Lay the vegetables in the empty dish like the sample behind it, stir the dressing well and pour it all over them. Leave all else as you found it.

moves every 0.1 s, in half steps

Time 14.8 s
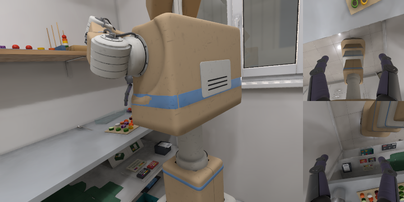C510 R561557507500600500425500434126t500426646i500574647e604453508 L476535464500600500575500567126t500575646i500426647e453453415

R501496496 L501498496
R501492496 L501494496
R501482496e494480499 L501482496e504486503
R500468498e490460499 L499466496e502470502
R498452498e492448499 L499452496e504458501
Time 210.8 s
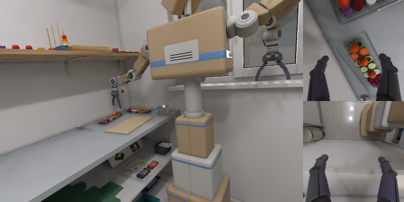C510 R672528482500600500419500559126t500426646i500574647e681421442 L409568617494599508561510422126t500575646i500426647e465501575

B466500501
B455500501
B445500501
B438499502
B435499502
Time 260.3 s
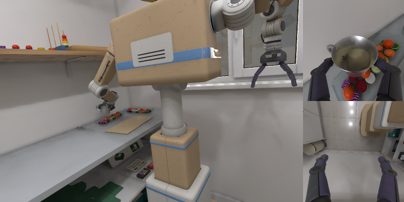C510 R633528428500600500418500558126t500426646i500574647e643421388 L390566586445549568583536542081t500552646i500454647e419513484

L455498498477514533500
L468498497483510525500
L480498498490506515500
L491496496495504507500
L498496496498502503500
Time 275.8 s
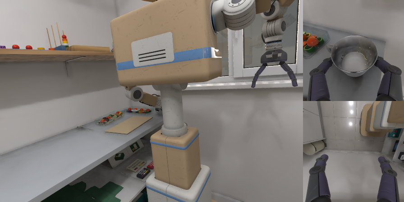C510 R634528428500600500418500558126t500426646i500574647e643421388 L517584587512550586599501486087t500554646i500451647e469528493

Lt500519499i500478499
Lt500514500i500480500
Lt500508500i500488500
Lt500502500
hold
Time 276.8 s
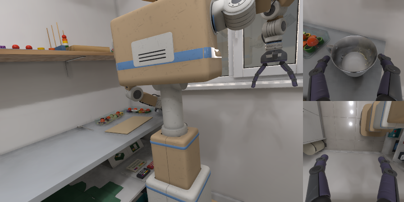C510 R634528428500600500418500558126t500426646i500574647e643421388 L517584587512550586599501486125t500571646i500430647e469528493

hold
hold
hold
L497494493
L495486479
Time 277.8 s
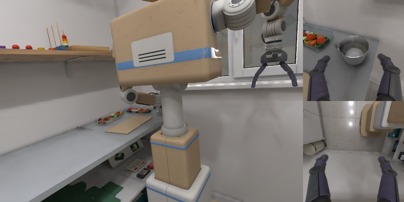C510 R634528428500600500418500558126t500426646i500574647e643421388 L515574575513550586599500485125t500571646i500430647e461529484

L490416454
L493416461
L495432472
L496458485
L495480494
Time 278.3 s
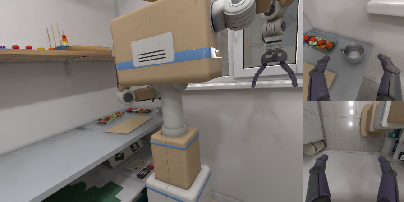C510 R634528428500600500418500558126t500426646i500574647e643421388 L514557566513550586599501485125t500571646i500430647e459530477

L497494498
Le500500507
hold
hold
hold
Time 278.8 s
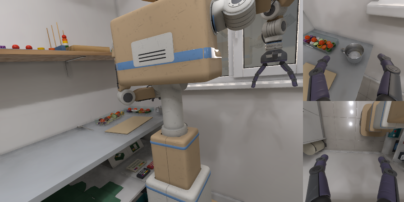C510 R634528428500600500418500558126t500426646i500574647e643421388 L514556566512550586599501485125t500571646i500430647e459530478

hold
hold
hold
hold
hold
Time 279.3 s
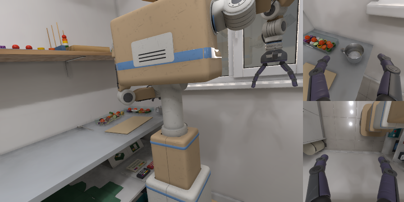C510 R634528428500600500418500558126t500426646i500574647e643421388 L514556566512550586599501486125t500571646i500430647e459530478

hold
hold
hold
hold
hold
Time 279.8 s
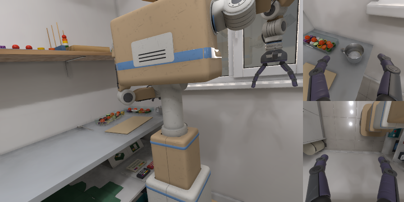C510 R634528428500600500418500558126t500426646i500574647e643421388 L514556566512550586599501486125t500571646i500430647e459530478

hold
hold
hold
hold
hold
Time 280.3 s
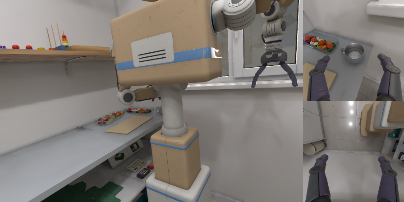C510 R634528428500600500418500558126t500426646i500574647e643421388 L514556566512550586599501486125t500571646i500430647e459530478

hold
hold
hold
hold
hold
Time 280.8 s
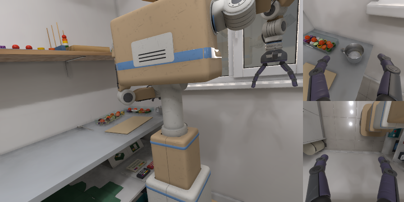C510 R634528428500600500418500558126t500426646i500574647e643421388 L514556566512550586599501486125t500571646i500430647e459530478

hold
hold
hold
hold
hold
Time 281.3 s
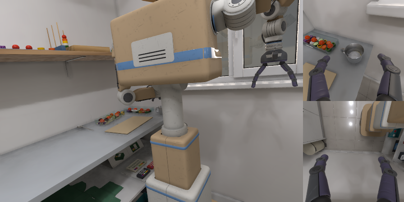C510 R634528428500600500418500558126t500426646i500574647e643421388 L514556566512550586599501486125t500571646i500430647e459530478

hold
hold
hold
hold
hold
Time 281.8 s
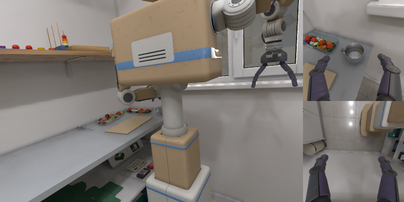C510 R634528428500600500418500558126t500426646i500574647e643421388 L514556566512550586599501486125t500571646i500430647e459530478

hold
hold
hold
hold
hold
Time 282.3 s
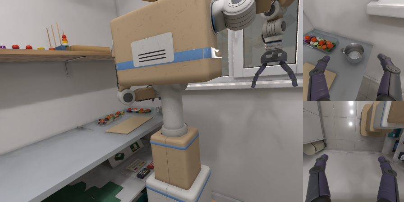C510 R634528428500600500418500558126t500426646i500574647e643421388 L514556566512550586599501486125t500571646i500430647e459530478

hold
hold
hold
hold
hold
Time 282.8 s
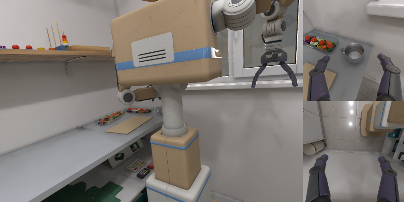C510 R634528428500600500418500558126t500426646i500574647e643421388 L514556566512550586599501486125t500571646i500430647e459530478

hold
hold
hold
hold
hold
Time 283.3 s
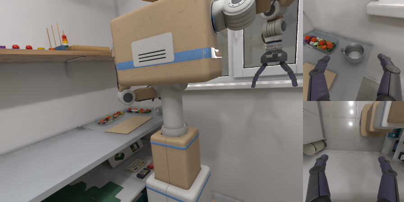C510 R634528428500600500418500558126t500426646i500574647e643421388 L514556566512550586599501486125t500571646i500430647e459530478

hold
hold
hold
hold
hold
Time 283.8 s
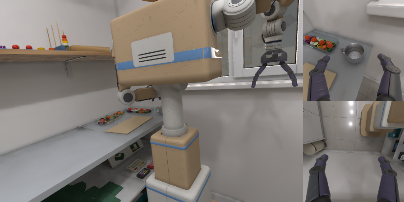C510 R634528428500600500418500558126t500426646i500574647e643421388 L514556566512550586599501486125t500571646i500430647e459530478

hold
hold
hold
hold
L480500511495504511500t500489500i500510500
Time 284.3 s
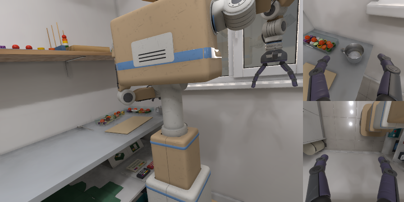C510 R634528428500600500418500558126t500426646i500574647e643421388 L514556566512550586599501486125t500571646i500430647e459530478

L460502526488508528500t500488500i500511500
L435504545481516548500t500490500i500510499
L417508557475522561500t500494500i500510499
L400508560468528563500t500495500i500511500e461480585
L390508560465532561500t500495500i500512500
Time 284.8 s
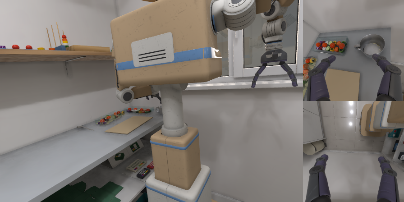C510 R634528428500600500418500558126t500426646i500574647e643421388 L497559577500567574587537467092t500556646i500447646e454527492

L385506556464536555500t500494500i500512500
L377508551459538552500t500493500i500512500
L368508542458542546500t500492500i500512500
L364510537458546539500t500492500i500511500
L366512528459546530500t500492500i500505500
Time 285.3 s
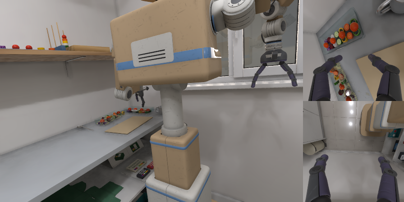C510 R634528428500600500418500558126t500426646i500574647e643421388 L464562589488587549547548426063t500545646i500465647e454526497

L365510523460548523500t500492500i500504500
L361508518460550519500t500493500i500501500
L361508511462550513500t500493499i500514497
L360506502465550508500t500496500i500502500
L363506494467550502500t500496499i500505499
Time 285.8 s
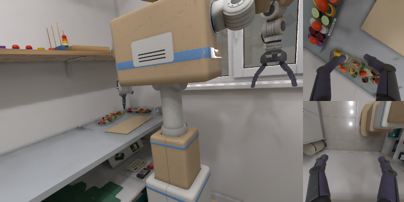C510 R633528428500600500418500558126t500426646i500574647e643421388 L429566593491597521502522402043t500534646i500474645e452517515

L364506488470550498500t500498500i500495501
L374506485475546494500
L402504483480536493500
L437502485486524495500
L458502488490516498500e470408540
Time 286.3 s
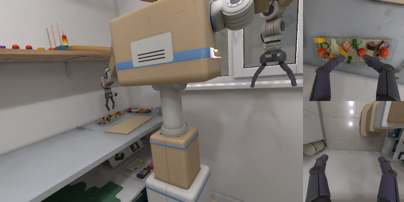C510 R633527428500600500418500558126t500426646i500574647e643421388 L401568590500600503466502406046t500532646i500470646e432494529

L475500487496510499500e488436535
L488498489497504500500e502466518
Le504490508
hold
hold
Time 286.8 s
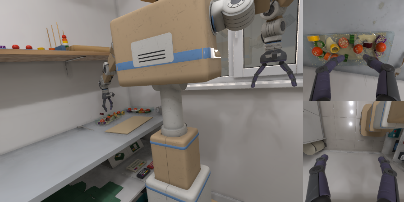C510 R633528428500600500418500558126t500426646i500574647e643421388 L398568589500600500462500407046t500532646i500470646e430485534

hold
hold
hold
L502496494
hold
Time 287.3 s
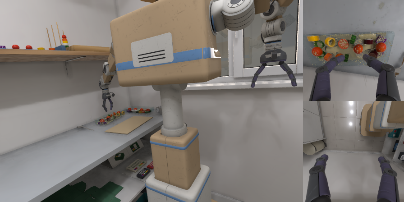C510 R633528428500600500418500558126t500426646i500574647e643421388 L398568589500600500463500407046t500532646i500470646e430485534

hold
hold
hold
hold
hold
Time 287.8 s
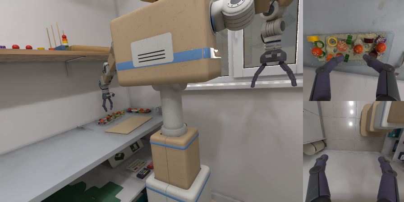C510 R633528428500600500418500558126t500426646i500574647e643421388 L398569589500600500463500407046t500532646i500470646e430485534

hold
hold
hold
hold
hold
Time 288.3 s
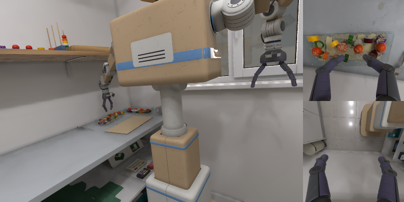C510 R633528428500600500418500558126t500426646i500574647e643421388 L398569589500600500463500407046t500532646i500470646e430485534

hold
hold
hold
hold
hold
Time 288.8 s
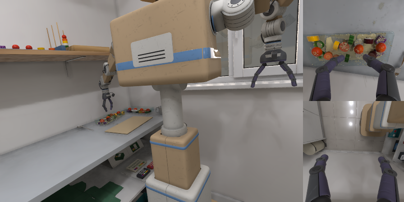C510 R633528428500600500418500558126t500426646i500574647e643421388 L398569589500600500463500407046t500532646i500470646e430485534

hold
hold
hold
hold
hold
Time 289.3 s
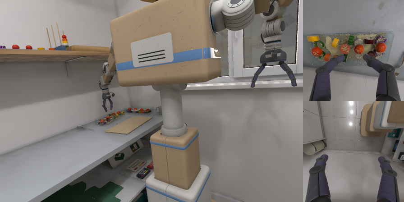C510 R633528428500600500418500558126t500426646i500574647e643421388 L398569589500600500463500407046t500532646i500470646e430485534

hold
hold
hold
hold
hold
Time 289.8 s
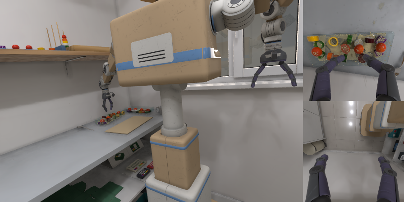C510 R633528428500600500418500558126t500426646i500574647e643421388 L398569589500600500463500407046t500532646i500470646e430485534

hold
hold
hold
hold
hold
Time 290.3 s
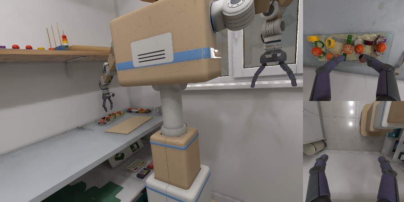C510 R633528428500600500418500558126t500426646i500574647e643421388 L398569589500600500463500407046t500532646i500470646e430485534

hold
hold
hold
hold
hold
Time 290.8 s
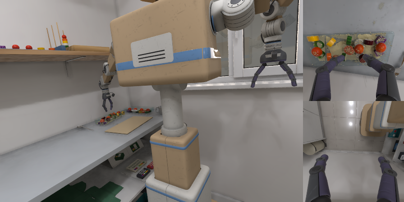C510 R633528428500600500418500558126t500426646i500574647e643421388 L398569589500600500463500407046t500532646i500470646e430485534

hold
hold
hold
hold
hold
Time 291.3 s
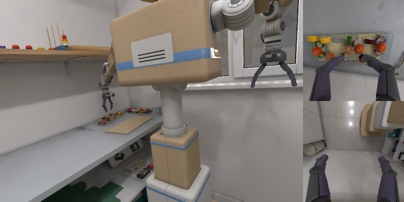C510 R633528428500600500418500558126t500426646i500574647e643421388 L398569589500600500463500407046t500532646i500470646e430485534

hold
hold
hold
hold
hold
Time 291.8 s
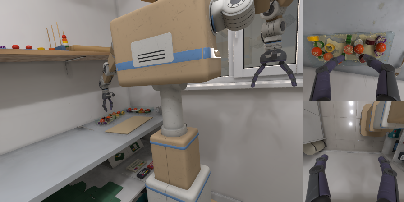C510 R633528428500600500418500558126t500426646i500574647e643421388 L398569589500600500463500407046t500532646i500470646e430485534

hold
hold
hold
hold
hold
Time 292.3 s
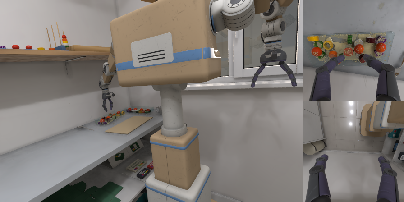C510 R633528428500600500418500558126t500426646i500574647e643421388 L398569589500600500463500407046t500532646i500470646e430485534

hold
hold
hold
hold
hold
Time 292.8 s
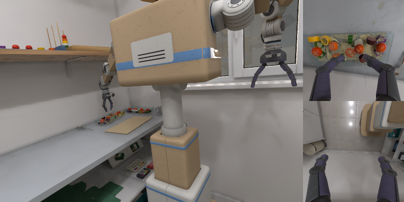C510 R633528428500600500418500558126t500426646i500574647e643421388 L398569589500600500463500407046t500532646i500470646e430485534

hold
hold
hold
hold
hold
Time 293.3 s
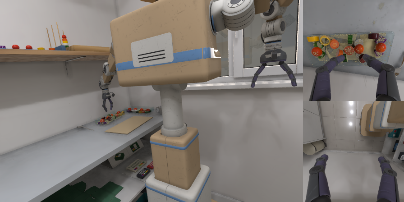C510 R633528428500600500418500558126t500426646i500574647e643421388 L398569589500600500463500407046t500532646i500470646e430485534

hold
hold
hold
hold
hold
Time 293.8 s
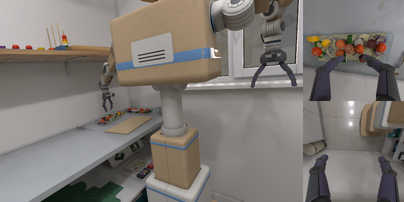C510 R633528428500600500418500558126t500426646i500574647e643421388 L398569589500600500463500407046t500532646i500470646e430485534

hold
hold
hold
hold
hold
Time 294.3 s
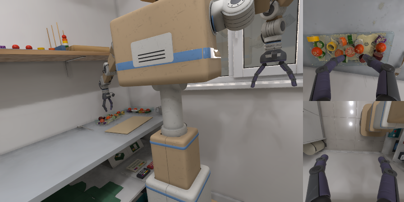C510 R633528428500600500418500558126t500426646i500574647e643421388 L398569589500600500463500407046t500532646i500470646e430485534

hold
hold
hold
hold
hold
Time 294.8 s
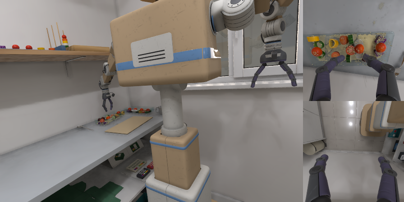C510 R633528428500600500418500558126t500426646i500574647e643421388 L398569589500600500463500407046t500532646i500470646e430485534

hold
hold
hold
hold
hold
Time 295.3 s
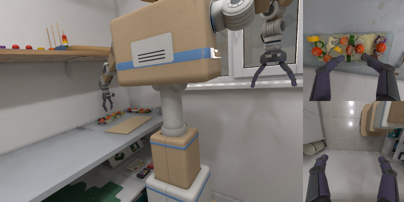C510 R633528428500600500418500558126t500426646i500574647e643421388 L398569589500600500463500407046t500532646i500470646e430485534

hold
hold
hold
hold
hold
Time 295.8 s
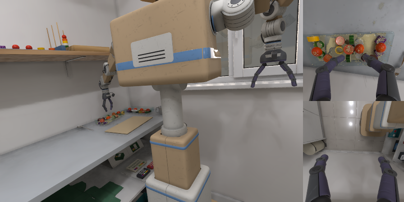C510 R633528428500600500418500558126t500426646i500574647e643421388 L398569589500600500463500407046t500532646i500470646e430485534

hold
hold
hold
hold
hold
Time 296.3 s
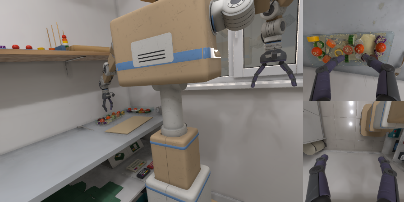C510 R633528428500600500418500558126t500426646i500574647e643421388 L398569589500600500463500407046t500532646i500470646e430485534

hold
hold
hold
hold
hold
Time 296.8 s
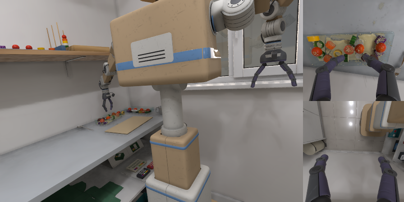C510 R633528428500600500418500558126t500426646i500574647e643421388 L398569589500600500463500407046t500532646i500470646e430485534

hold
hold
hold
hold
hold
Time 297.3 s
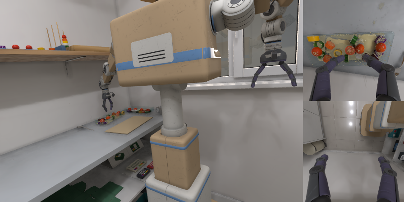C510 R633528428500600500418500558126t500426646i500574647e643421388 L398569589500600500463500407046t500532646i500470646e430485534

hold
hold
hold
hold
hold
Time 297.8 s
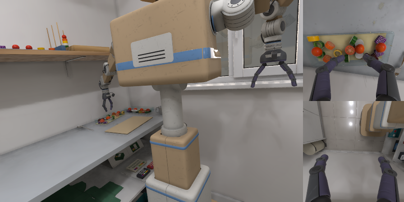C510 R633528428500600500418500558126t500426646i500574647e643421388 L398569589500600500463500407046t500532646i500470646e430485534

hold
hold
hold
hold
hold
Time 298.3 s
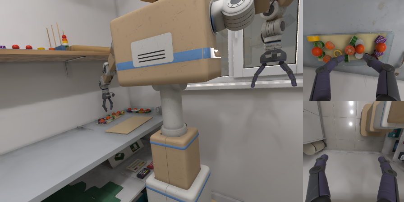C510 R633528428500600500418500558126t500426646i500574647e643421388 L398569589500600500463500407046t500532646i500470646e430485534

hold
hold
hold
hold
hold
